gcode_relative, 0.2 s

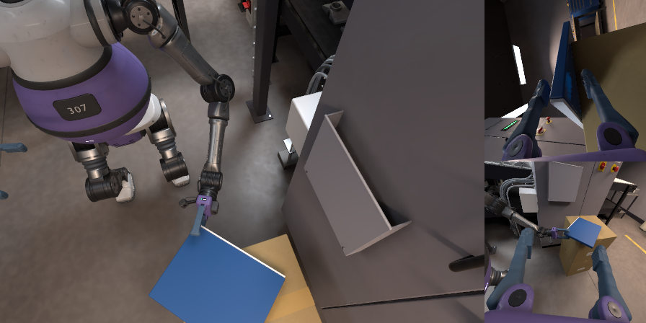R 397 -115 1012, 35 90 -27, 92 -39 -10, 100. L 586 232 706, 88 -44 18, 16 -8 -98, 55. Camera 840 300 1599, -45 14 -88, 31 95 0

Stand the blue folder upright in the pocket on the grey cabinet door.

T2 G91 G1 X3.3 Y-15.9 Z0.3 A0.0 B0.0 C4.3 S54.5
